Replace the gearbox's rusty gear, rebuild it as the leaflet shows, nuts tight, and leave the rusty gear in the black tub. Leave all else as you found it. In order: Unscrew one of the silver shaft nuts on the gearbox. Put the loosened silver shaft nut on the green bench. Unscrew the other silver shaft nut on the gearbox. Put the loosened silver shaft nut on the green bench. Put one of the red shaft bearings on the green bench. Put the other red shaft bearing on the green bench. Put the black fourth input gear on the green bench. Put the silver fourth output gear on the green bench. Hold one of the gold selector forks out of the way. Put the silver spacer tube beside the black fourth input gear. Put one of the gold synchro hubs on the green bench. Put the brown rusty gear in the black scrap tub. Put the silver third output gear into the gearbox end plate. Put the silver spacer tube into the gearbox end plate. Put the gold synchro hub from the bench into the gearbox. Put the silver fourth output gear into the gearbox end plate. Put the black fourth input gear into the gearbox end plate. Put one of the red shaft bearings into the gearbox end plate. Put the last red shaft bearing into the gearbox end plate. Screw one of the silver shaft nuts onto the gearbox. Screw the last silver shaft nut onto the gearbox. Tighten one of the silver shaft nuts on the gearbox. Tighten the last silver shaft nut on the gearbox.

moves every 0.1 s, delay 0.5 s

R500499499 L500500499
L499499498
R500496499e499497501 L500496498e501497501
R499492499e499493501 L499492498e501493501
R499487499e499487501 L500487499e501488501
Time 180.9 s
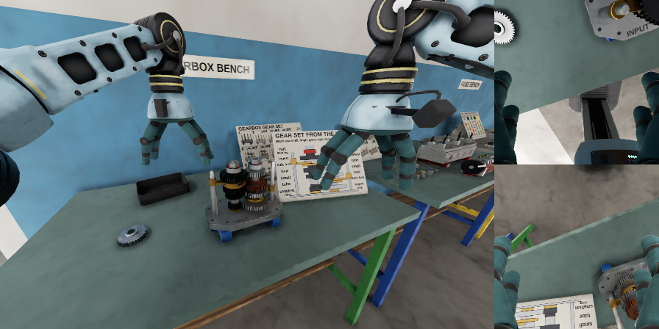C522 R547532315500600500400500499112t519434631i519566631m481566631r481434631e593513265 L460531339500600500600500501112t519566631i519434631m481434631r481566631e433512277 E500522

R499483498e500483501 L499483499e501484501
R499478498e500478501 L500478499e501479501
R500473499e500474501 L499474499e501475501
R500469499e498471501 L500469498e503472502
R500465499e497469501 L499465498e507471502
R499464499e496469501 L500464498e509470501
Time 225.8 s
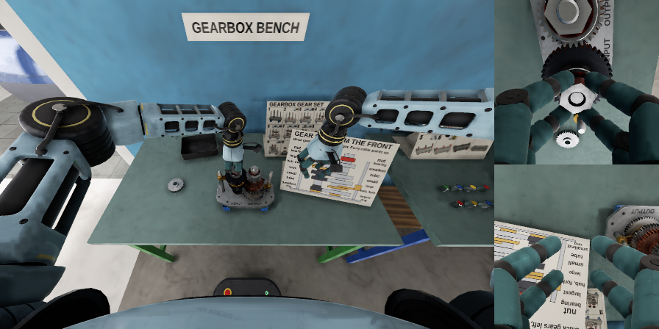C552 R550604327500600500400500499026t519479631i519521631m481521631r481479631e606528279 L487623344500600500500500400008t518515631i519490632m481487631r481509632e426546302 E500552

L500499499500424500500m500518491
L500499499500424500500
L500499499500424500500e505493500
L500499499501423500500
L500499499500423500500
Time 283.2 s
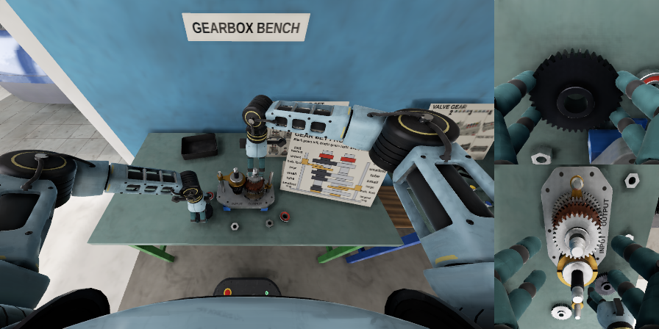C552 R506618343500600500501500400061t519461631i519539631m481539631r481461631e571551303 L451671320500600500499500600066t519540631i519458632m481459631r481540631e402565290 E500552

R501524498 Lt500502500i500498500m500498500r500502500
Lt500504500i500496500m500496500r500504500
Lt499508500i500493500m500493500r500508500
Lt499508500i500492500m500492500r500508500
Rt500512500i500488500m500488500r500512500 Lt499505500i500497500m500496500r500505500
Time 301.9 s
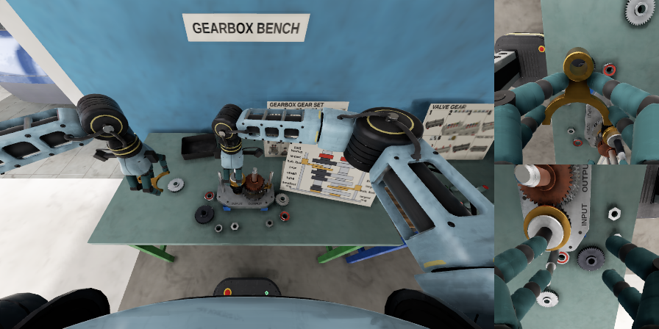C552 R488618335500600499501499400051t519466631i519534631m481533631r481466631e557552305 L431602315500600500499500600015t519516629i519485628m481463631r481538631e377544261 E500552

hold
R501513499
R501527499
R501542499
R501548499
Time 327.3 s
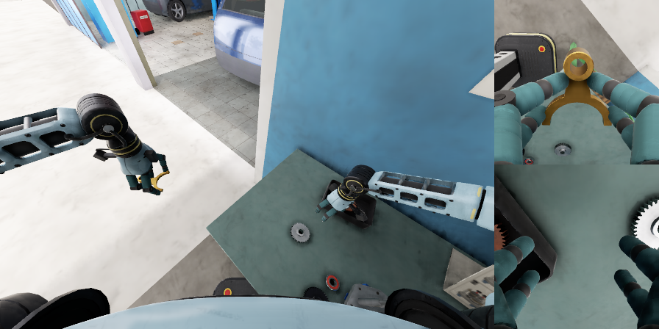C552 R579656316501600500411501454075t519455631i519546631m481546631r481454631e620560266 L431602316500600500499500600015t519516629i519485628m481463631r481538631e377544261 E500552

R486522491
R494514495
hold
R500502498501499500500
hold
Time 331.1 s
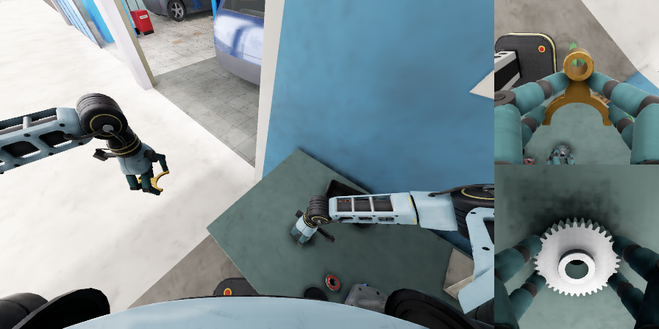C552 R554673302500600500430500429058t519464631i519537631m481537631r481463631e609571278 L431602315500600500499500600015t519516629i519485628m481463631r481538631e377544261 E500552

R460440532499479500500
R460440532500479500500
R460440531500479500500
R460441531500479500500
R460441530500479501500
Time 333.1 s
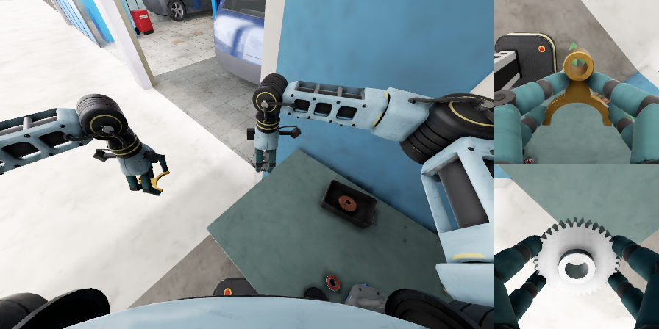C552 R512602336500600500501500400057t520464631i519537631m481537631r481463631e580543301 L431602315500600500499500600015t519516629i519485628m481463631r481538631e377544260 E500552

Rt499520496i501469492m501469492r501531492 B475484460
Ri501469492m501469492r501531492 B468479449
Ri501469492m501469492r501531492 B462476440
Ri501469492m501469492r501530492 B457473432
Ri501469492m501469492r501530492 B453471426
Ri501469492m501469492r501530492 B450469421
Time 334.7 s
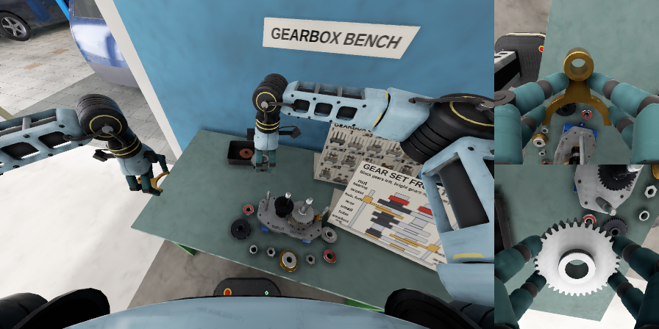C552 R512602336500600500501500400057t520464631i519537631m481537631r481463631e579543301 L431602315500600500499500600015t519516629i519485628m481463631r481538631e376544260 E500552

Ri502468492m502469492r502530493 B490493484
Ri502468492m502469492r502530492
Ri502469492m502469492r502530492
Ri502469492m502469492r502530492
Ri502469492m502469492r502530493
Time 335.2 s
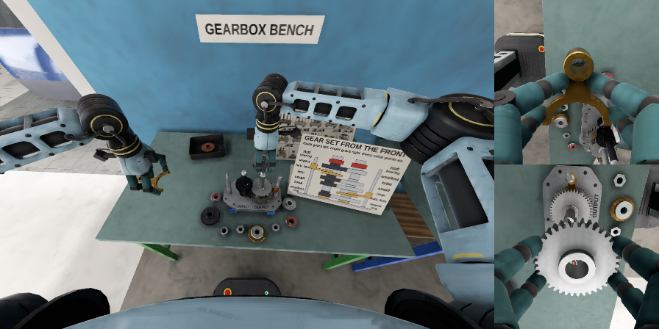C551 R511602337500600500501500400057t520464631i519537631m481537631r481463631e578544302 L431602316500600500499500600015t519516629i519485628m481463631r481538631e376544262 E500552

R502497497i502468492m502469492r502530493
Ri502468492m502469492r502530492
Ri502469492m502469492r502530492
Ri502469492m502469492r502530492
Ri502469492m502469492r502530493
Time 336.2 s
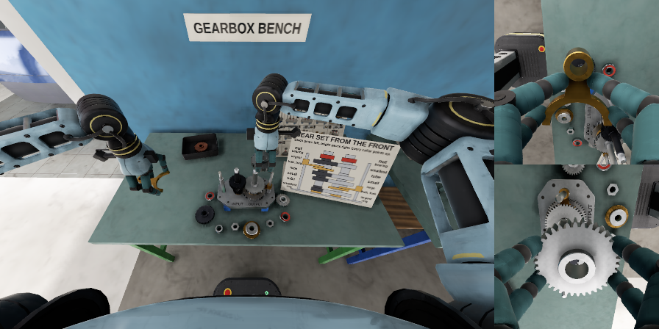C552 R512602336500600500501500400057t520464631i519537631m481537631r481463631e579543301 L431602315500600500499500600015t519516629i519485628m481463631r481538631e377544261 E500552

R500502500t498520496i503468492m503469492r503530493
R497510504i503468492m503469492r503530493
R493521509i503469492m503469492r503530492
R490532513i503469492m503469492r503530493
R488537515i503469492m503469492r503530493
R489535514i503469492m503469492r503530493
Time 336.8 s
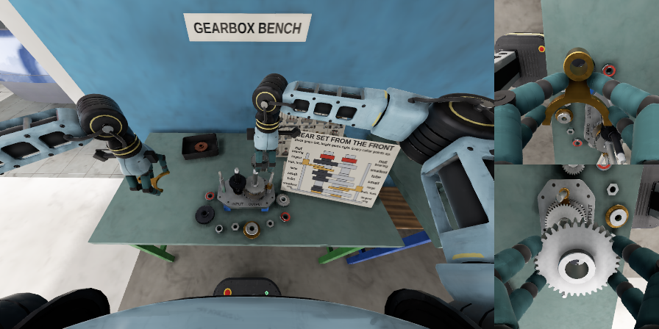C552 R512602336500600500501500400057t520464631i519537631m481537631r481463631e580543301 L431602315500600500499500600015t519516629i519485628m481463631r481538631e377544260 E500552

R492526510501501500500i503469492m503469492r503530493
R496514505i503469492m503469492r503530493
Ri503469492m503469492r503530493
Ri503469492m503469492r503530493
R501499499i503469492m503469492r503530493
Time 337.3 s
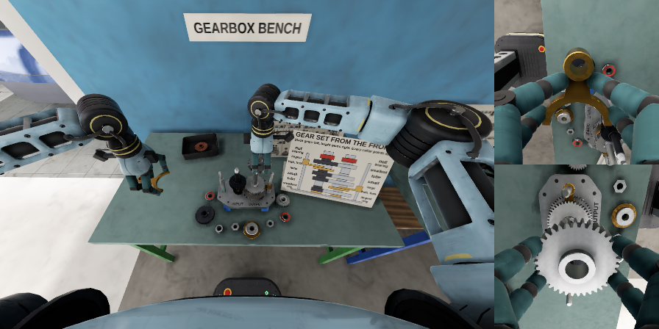C552 R509611340500600499501499400058t519464631i519537631m481537631r481463631e575548302 L431602315500600500499500600015t519516629i519485628m481463631r481538631e377544260 E500552

Ri503469492m503469492r503530493
Ri503469492m503469492r503530493
R501501499i503469492m503469492r503530493
R501506499i503469492m503469492r503530493
R501512498i503469492m503469492r503530493
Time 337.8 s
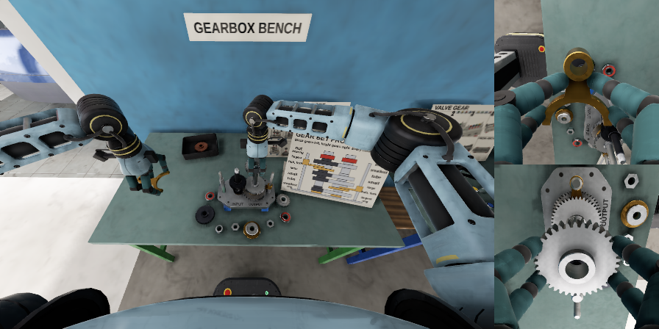C552 R507618343500600500500500400058t519464631i519537631m481537631r481463631e571551303 L431602315500600500499500600015t519516629i519485628m481463631r481538631e377544260 E500552

R501517498i503469492m503469492r503530493
R501520498i503469492m503469492r503530493
R501521499i503469492m503469492r503530493
R501525499i503469492m503469492r503530493
R501532498i503469492m503469492r503530493
R500540499i503468492m503468492r503530493
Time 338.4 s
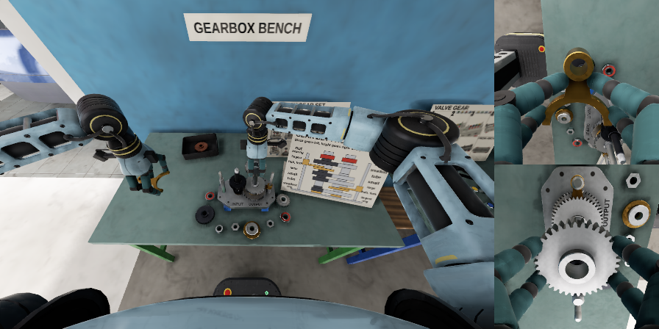C552 R507620343500600500500500400058t519464631i519537631m481537631r481463631e571552303 L431602315500600500499500600015t519516629i519485628m481463631r481538631e377544260 E500552

R500541499i503468492m503468492r503530493
R500537499i503468492m503468492r503530493
R500529498i503468492m503468492r503530493
R500519499i503468492m503468492r503530493
R500510499i503468492m503468492r503530492
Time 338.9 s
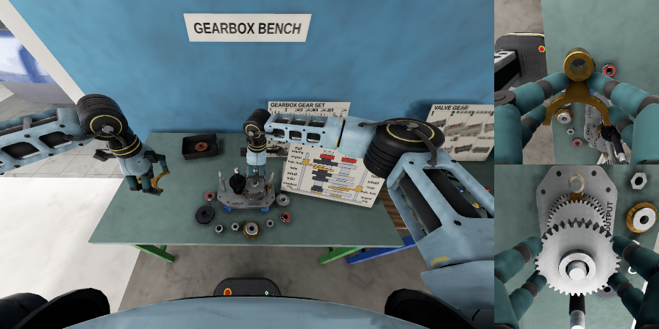C552 R506629343500600500500500400058t519464630i519538631m481538631r481464631e569557304 L431602315500600500499500600015t519516629i519485628m481463631r481538631e377544261 E500552

Ri503468492m503468492r503530492
Ri503468492m503468492r503530493
Ri503468492m503468492r503530493
Ri503468492m503468492r503530493
Ri503468492m503468492r503530492
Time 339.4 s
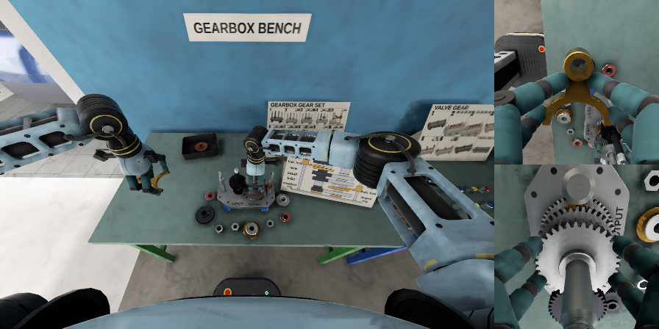C552 R506643343500600500500500400058t519464630i519538631m481538631r481464631e567564303 L431602315500600500499500600015t519516629i519485628m481463631r481538631e377544260 E500552

R501498499i503468492m503468492r503530492
Ri503468492m503468492r503530492
Ri503468492m503468492r503530493
Ri503468492m503468492r503530493
R500500499t499513498i502478496m502479496r502520496
R500500499500501500500t500503500i500495500m500495500r500505500
R500501499t500498500i500502500m500502500r500498500
R500501499500502500500t500496500i500503500m500503500r500496500
R500496498t500493500i500506500m500506500r500493500
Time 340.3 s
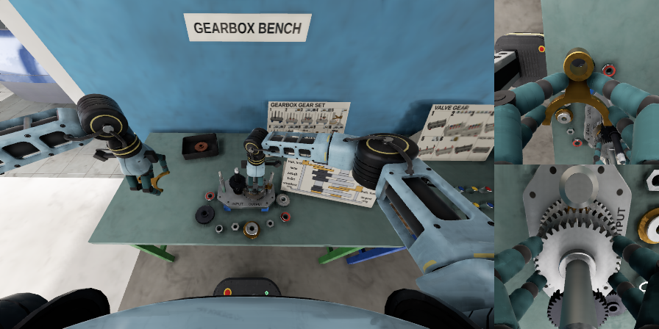C552 R507644343500600500500500400058t519464630i519538631m481538631r481464631e567564303 L431602315500600500499500600015t519516629i519485628m481463631r481538631e377544261 E500552

R501483498t500491500i500508500m500508500r500491500
R501467499500501500500m500506500r500493500
R501449499t500497500i500503500m500503500r500496500
R501438498r500499500
R501435497i500499500
R499441495t500509501i500492500m500492500r500508500
R493456488t500513501i500488500m500488500r500511500
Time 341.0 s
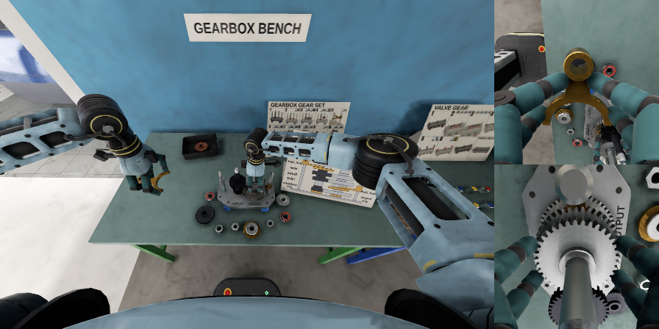C552 R506644343500600500498500400071t519457631i519544631m481544631r481457631e567564303 L431602315500600500499500600015t519516629i519485628m481463631r481538631e377544261 E500552

R484472479t500513500i500488500m500488500r500511500
R473488466t500504500i500489500m500490500r500510500
R465501456499499500500t500504500i500495500m500495500r500505500
R462517452t500501500i500499500m500499500r500501500
R463531453t500508498i500491498m500490498r500509498
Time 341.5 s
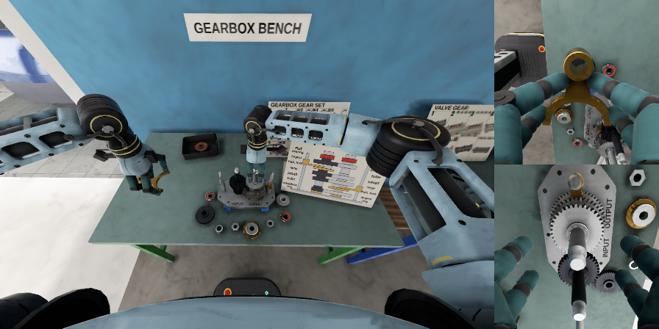C552 R506622343500600501498501400075t519455631i519546631m481546631r481455631e571554303 L431602315500600500499500600015t519516629i519485628m481463631r481538631e377544261 E500552

R466543457500499500500t500502499i500496499m500496499r500504499
R469551460t500509498i500485497m500485497r500515497
R471555463t500498501i500502501m500503501r500498501
R473557465500499501500m500504501
R473558465
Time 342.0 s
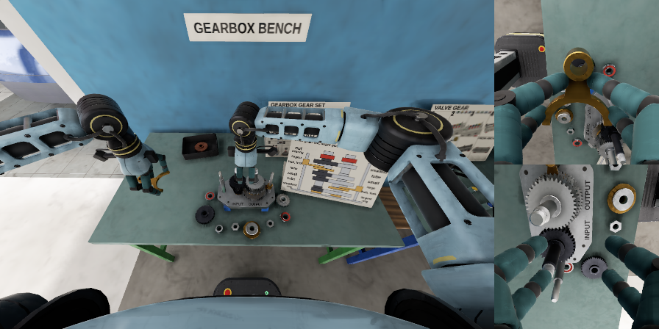C552 R496618331500600500498500400050t519467631i519533631m481533631r481467631e567551304 L431602315500600500499500600015t519516629i519485628m481463631r481538631e377544261 E500552

R474559466
R476561469
R480560474
R487554481501499501500
R493544488
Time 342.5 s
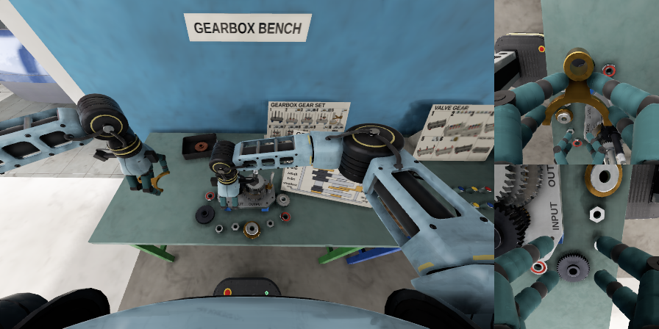C552 R484636317501600500499500400040t519471631i519527631m481527631r481473631e556561304 L431602315500600500499500600015t519516629i519485628m481463631r481538631e378544261 E500552

R497528494
hold
R501505499
hold
R501500499500500500500
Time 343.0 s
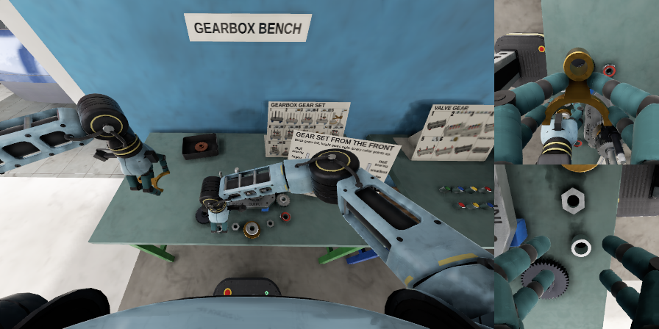C552 R475659306501600499500499400045t519469631i519531631m481531631r481469631e545574299 L431602315500600500499500600015t519516629i519485628m481463631r481538631e378544261 E500552

hold
hold
hold
R502507499
R503515499
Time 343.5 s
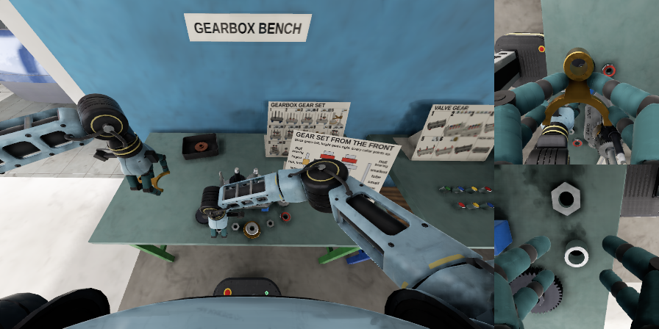C552 R474667304500600500500500400045t519469631i519531631m481531631r481469631e543578297 L431602315500600500499500600015t519516629i519485628m481463631r481538631e378544261 E500552

R503522499
R502523500
R501522500500501500500
R501520499500502500500t500506500i500494500m500494500r500506500
R502514499t500512500i500488500m500488500r500512500
Rt500512500i500487500m500488500r500513500
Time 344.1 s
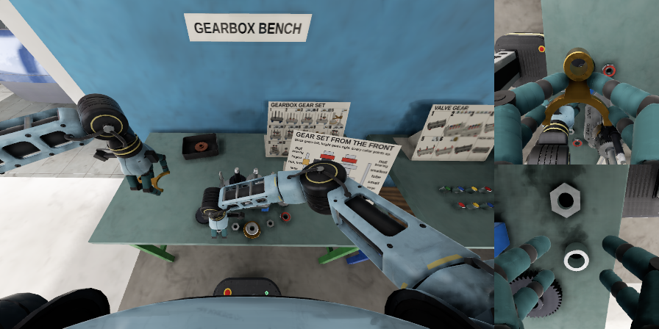C552 R474669304500600500500500400045t519469631i519531631m481531631r481469631e542579297 L431602315500600500499500600015t519516629i519485628m481463631r481538631e378544261 E500552

R501502499501499501500t500511500i500488500m500488500r500512500
R501500499501498501500t500503499i500495498m500495499r500505498
Rt500504498i500492497m500490497r500510496
Rt500506496i500488494m500485493r500516493
Rm500484494
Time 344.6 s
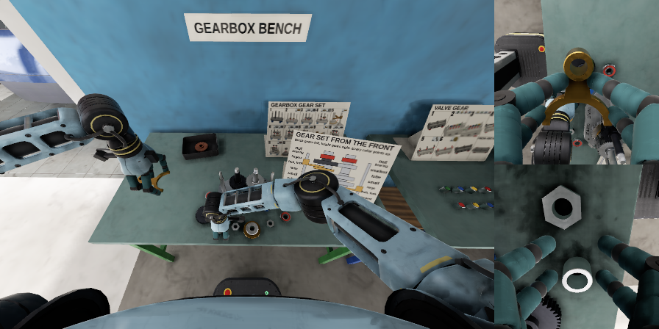C552 R475677305501600499499499400032t519477631i519524631m481524631r481476632e540584293 L431602315500600500499500600015t519516629i519485628m481463631r481538631e378544261 E500552

Ri500493497m500485494r500516494
Rt500501500
hold
hold
hold
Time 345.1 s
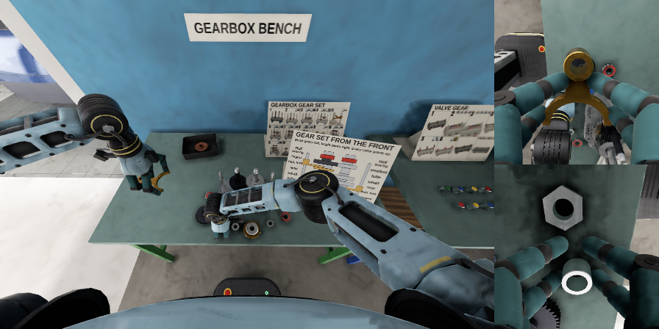C552 R475678305500600500500500400008t519486629i519510628m481521631r481480631e540584293 L431602316500600500499500600015t519516629i519485628m481463631r481538631e378544261 E500552

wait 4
R501485498
R502471499
R505453503e515473517
R510443507e519465520
R516439515
R523439521
R527441526
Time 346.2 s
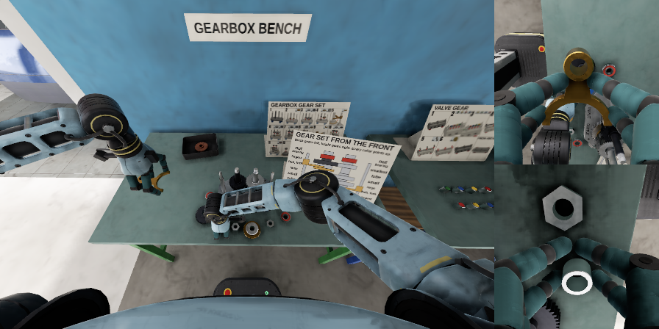C552 R475677304500600500500500400001t519489628i519506626m481520631r481480631e540584294 L431602315500600500499500600015t519516629i519485628m481463631r481538631e378544261 E500552

R530441528
R531441530
R531442530
R531442530
R532443530 Li500504499
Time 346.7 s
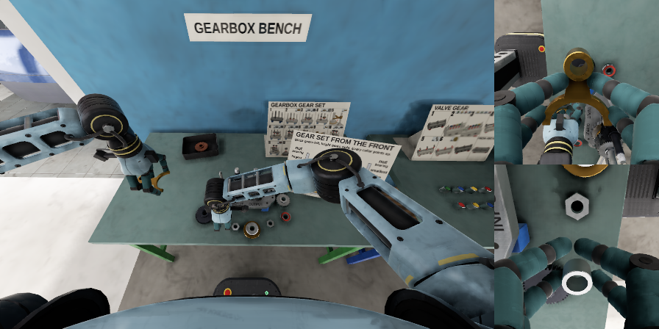C552 R478657308499600501500501400001t519489628i519506626m481521631r481480631e549571301 L431602315500600500499500600015t519516629i519485628m481463631r481538631e378544261 E500552

R534446533
R538452536
R542463541
R545475544 Li500505498
R541487540
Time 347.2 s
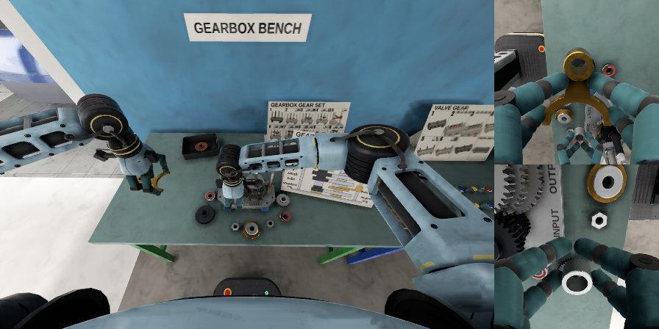C552 R489635320499600501500501400001t519489628i519506626m481520631r481480631e562559304 L431602315500600500499500600015t519516629i519485628m481463631r481538631e378544261 E500552

R535495533
R524499521
hold
hold
hold
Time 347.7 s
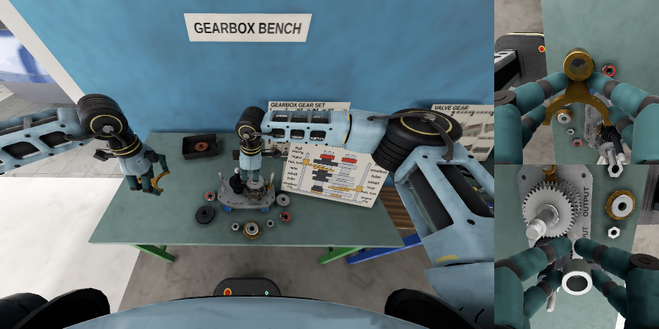C552 R503618334499600500500500400001t519489628i519506626m481520631r481480631e572551303 L431602315500600500499500600015t519516629i519485628m481463631r481538631e378544261 E500552

hold
hold
hold
hold
R501506499
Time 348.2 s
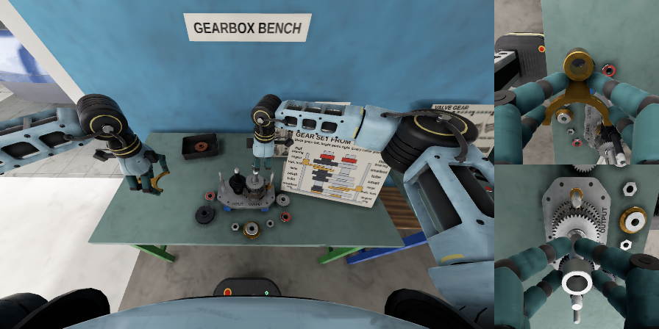C552 R511617343500600500500500400001t519489628i519506626m481520631r481480631e576551302 L431602315500600500499500600015t519516629i519485628m481463631r481538631e377544260 E500552

R500512499
R500518499
R501521499
R501524498500500500500
R501528498
R501533498
R501537499
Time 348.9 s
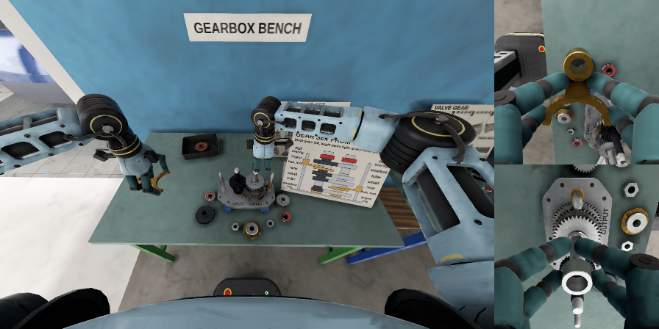C552 R512619343500600500500500400001t519489628i519506626m481520631r481480631e576551302 L431602315500600500499500600015t519516629i519485628m481463631r481538631e377544261 E500552

R501533499
R501526499
R501516498
hold
hold
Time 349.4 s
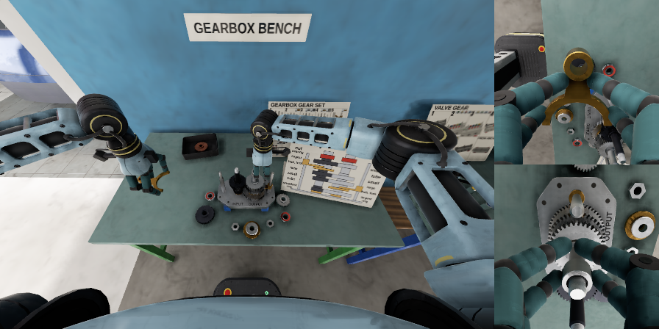C552 R511630343500600500500500400001t519489628i519506626m481521631r481480631e574556303 L431602315500600500499500600015t519516629i519486628m481463631r481538631e377544261 E500552

hold
hold
hold
hold
hold
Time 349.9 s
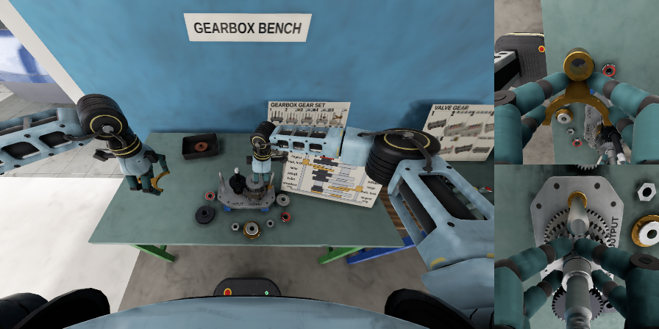C552 R511638343500600500500500400001t519489628i519506626m481521631r481480631e573561302 L431602315500600500499500600015t519516629i519486628m481463631r481538631e377544261 E500552

R501499499500501500500t500497501i500505502m500489497r500511497
R501499499500502500500t500489502i500515504m500500499r500500499
R501497499t500482503i500523505m500509500r500491500
R501485499500502500500t500483502i500521503m500510500r500489500
R501470499i500515502m500511500r500489500
R502453499m500505500r500494500
R501442498t500496500i500506500m500505500r500495500
R501445495i500504500
R499454488
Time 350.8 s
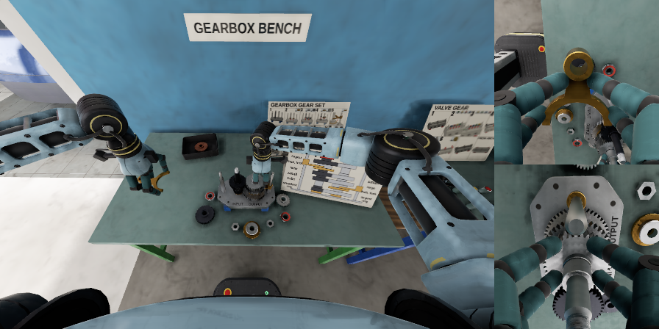C552 R511638343500600500499500400028t519476630i519520630m481524631r481476631e573561302 L431602315500600500499500600015t519516629i519486628m481463631r481538631e377544261 E500552

R496470473e508484498
R494485459e510489497
R491503448e510496497
R491518442499499500500e507505498
R491535446e503513499
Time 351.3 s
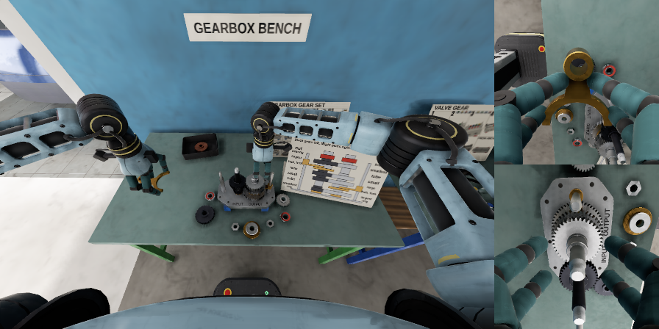C552 R511621343500600500498500400050t519467631i519533631m481533631r481467631e575554302 L431602315500600500499500600015t519516629i519486628m481463631r481538631e377544261 E500552

R492548451
R493558459
R494562464500499501500
R495564467500499501500
R496565468
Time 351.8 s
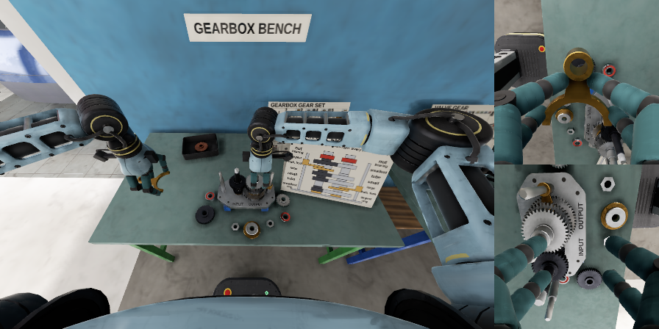C552 R508619327500600501498501400051t519466631i519534631m481534631r481467631e579550301 L431603315500600500499500600015t519516629i519486628m481463631r481538631e377544261 E500552

R496566471500499501500
R497565474
R498559481500499500500
R500549488
R500532494
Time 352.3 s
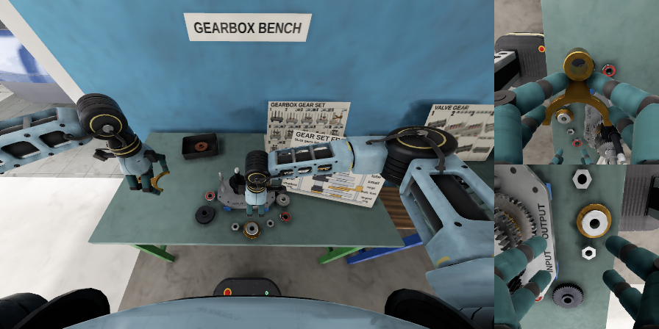C552 R506641313500600500499500400051t519466631i519534631m481534631r481466631e577559301 L431602315500600500499500600015t519516629i519486628m481463631r481538631e378544261 E500552

hold
R501506498
hold
hold
hold
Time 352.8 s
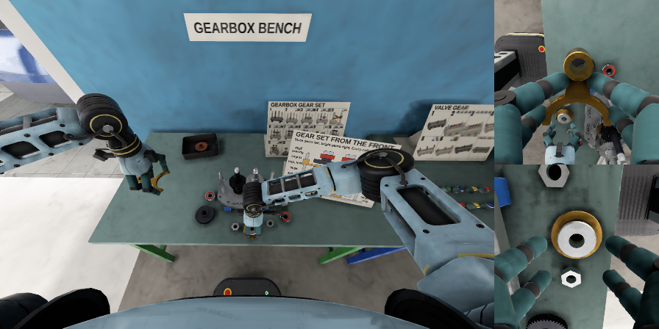C552 R504664305501600499500499400051t519466631i519534631m481534631r481466631e572572300 L431602315500600500499500600015t519516629i519486628m481463631r481538631e378544261 E500552

R501510500e496501500
R501520500e493508498
R501528500
R501529500
R501521499
hold
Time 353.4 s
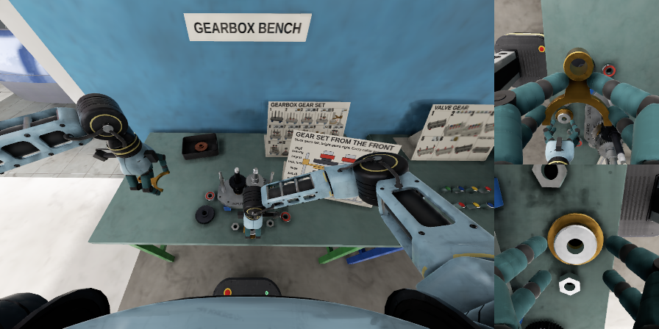C552 R504666304500600500500500400051t519466631i519534631m481534631r481466631e571575299 L431602315500600500499500600015t519516629i519486628m481463631r481538631e378544261 E500552

hold
Rt500506500i500494500m500494500r500506500
Rt500501500i500498500m500498500r500502500
Rt500507499i500489499m500489499r500510499
Rt500505500i500495500m500496500r500505500
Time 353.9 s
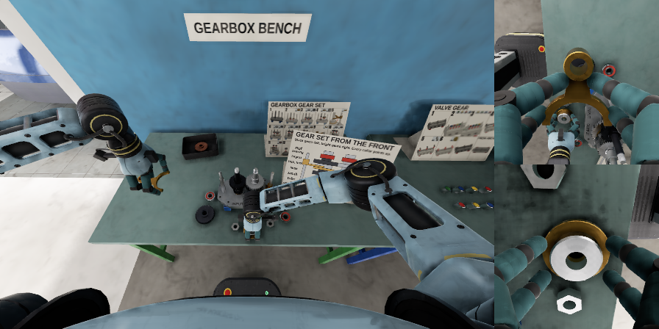C552 R504675305501600499500499400051t519466631i519534631m481534631r481466631e568579298 L431602315500600500499500600015t519516629i519486628m481463631r481538631e378544261 E500552

Ri500495500m500496500r500501500
Rt500504501i500501501m500501501r500498501
Rt500502499i500495499m500495499r500505499
Rt500508498i500485496m500485496r500516496
Rt500513496i500477492m500478493r500523493
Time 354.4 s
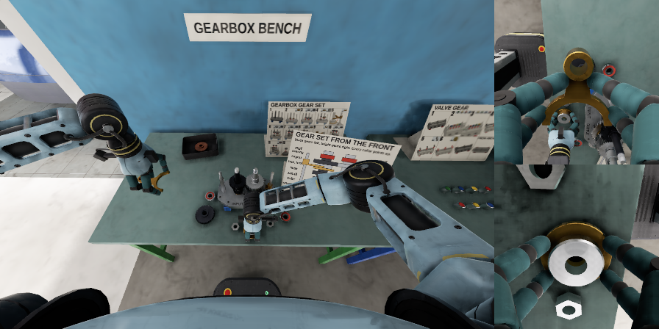C552 R504677305500600500500500400044t519469631i519530631m481530631r481470631e568580298 L431602315500600500499500600015t519516629i519486628m481463631r481538631e378544261 E500552

Rt499510498i500483495m500484496r500516496
Rr500516496
Rt499509498m500485496
Ri500484495m500484495r500517495
Rt500510497i500483495
Rm500483495
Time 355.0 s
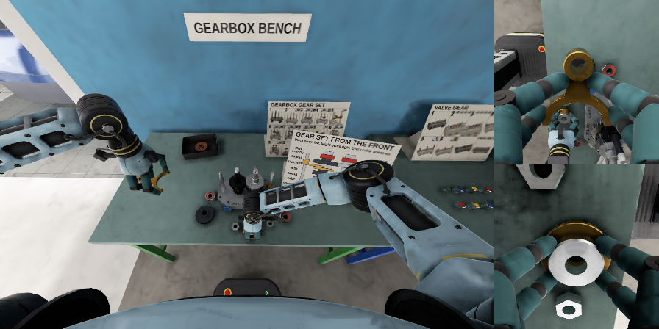C552 R504677305500600500500500400032t519476630i519524630m481524630r481474630e568580298 L431602315500600500499500600015t519516629i519486628m481463631r481538631e378544261 E500552

Ri500482494r500518495
Rt499511497m500482495
R501497499i500481493m500481494r500519494
R501485499r500520494
R501469500i500480493
R500449501t500513496i500478492m500478493r500522493
R499436503
R498427507e513461509
R495425512e510461508
R493426519e503460508
R490429525
R488431531
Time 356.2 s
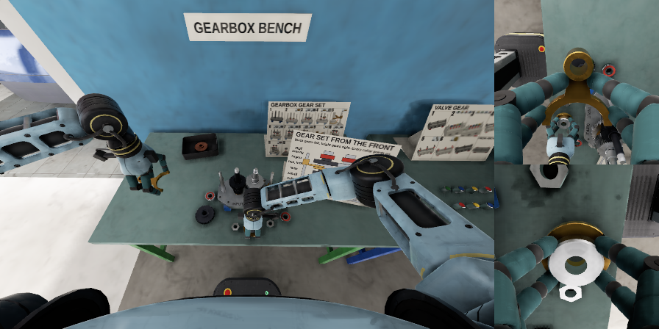C552 R504667305500600500500500400031t519476630i519523630m481524630r481475630e570576299 L431602315500600500499500600015t519516629i519486628m481463631r481538631e378544261 E500552

R486433535
R484437540
R482443544
R480454552
R478467557
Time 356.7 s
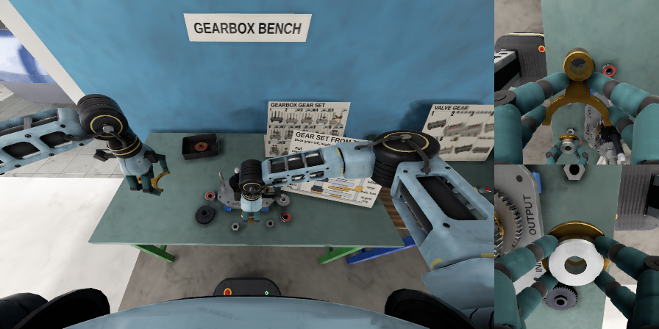C552 R502640311500600500500500400031t520476630i519523630m481524631r481474631e574562302 L431603315500600500499500600015t519516629i519486628m481463631r481538631e377544261 E500552

R479481554
R482491546
R489497530
R495499515502500501500
hold
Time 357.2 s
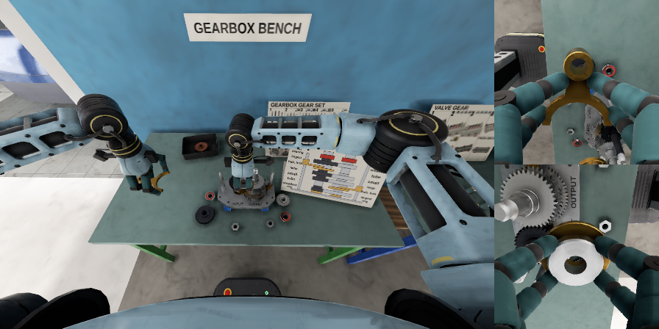C552 R495619328501600499500499400030t520476630i519523630m481524631r481474631e568552304 L431602315500600500499500600015t519516629i519486628m481463631r481538631e377544261 E500552

R501499500
hold
hold
R500505499
R500511498
